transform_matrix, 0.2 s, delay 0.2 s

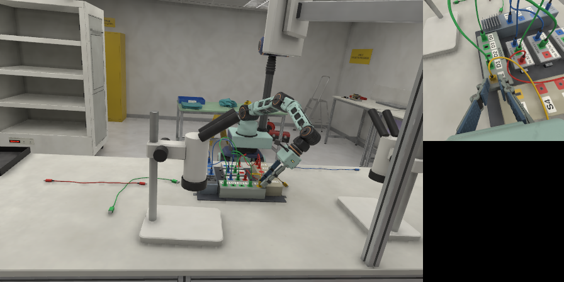R 689 -53 84, -2 -60 -80, -100 0 2, 26. Base. Camera 1757 -419 606, -95 10 -31, 8 99 8
matrix: 0.017 -1.000 -0.017 0.689 -0.798 -0.003 -0.602 -0.053 0.602 0.024 -0.798 0.084; gripper: 0.026
base: 0.000 0.000 0.000

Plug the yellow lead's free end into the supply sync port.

matrix: 0.016 -1.000 -0.017 0.689 -0.799 -0.003 -0.602 -0.038 0.602 0.023 -0.799 0.125
